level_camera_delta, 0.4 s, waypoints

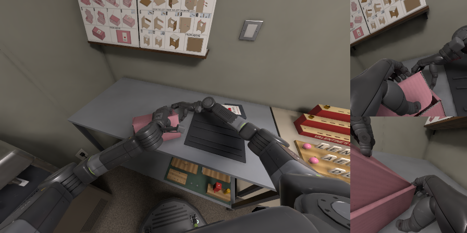R 7 538 509, -54 83 -14, -68 -34 64, 70, tips 15 4 124, 21 90 125, 4 89 125, -12 89 122, -28 92 108. L -20 441 391, 29 85 45, 9 44 -89, 62, tips 16 -7 124, 21 -84 125, 4 -84 125, -13 -85 121, -28 -87 109. Base. Head -12 44. Camera 1381, 1 73 68, 100 -1 0

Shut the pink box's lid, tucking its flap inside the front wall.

R500500500500500500499t500500500i500499500m500500500r500500500l500500500 L495520514483500494487t497495500i500500500m500500500r500500500l500500500 B500500500
